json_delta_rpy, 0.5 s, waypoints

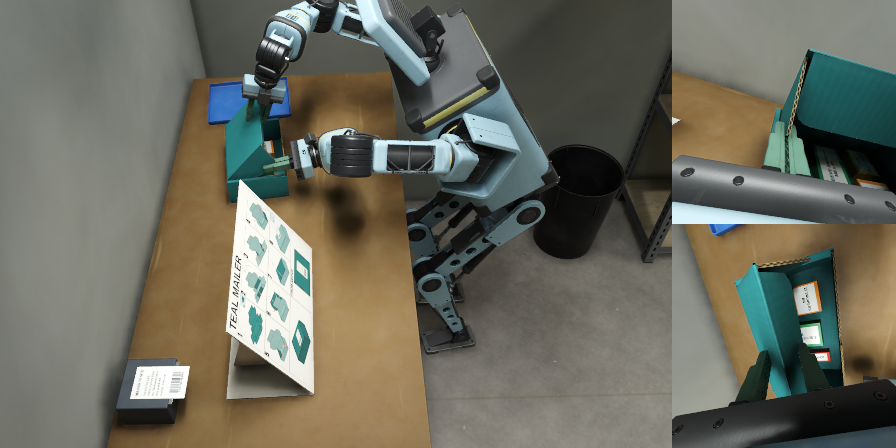R 598 -58 170, 32 1 -95, -95 0 -32, 34. L 581 84 107, 99 2 -13, 3 -100 2, 2. Base. Camera 524 1439 1323, -6 -68 -74, -99 13 -4

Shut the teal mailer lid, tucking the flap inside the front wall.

{"right": {"position": {"x": 1.9, "y": -0.2, "z": -2.7}, "rotation": {"roll": -0.4, "pitch": -0.3, "yaw": 0.1}}, "left": {"position": {"x": -7.7, "y": 1.1, "z": -1.5}, "rotation": {"roll": -0.8, "pitch": 2.5, "yaw": -0.2}, "grip": 0.12}}
